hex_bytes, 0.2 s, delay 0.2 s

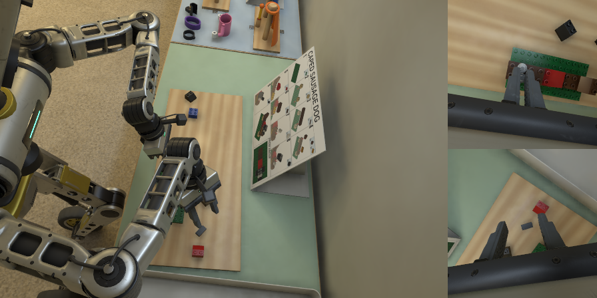R 41 799 344, 30 90 -32, -72 0 -69, 48. L -62 843 545, 39 92 -2, -6 0 -100, 8. Base. Camera 947, 9 82 57, 99 -11 0

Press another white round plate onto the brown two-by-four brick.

8008008008008008008FA7E58008447F37DD7FBFFF800800800
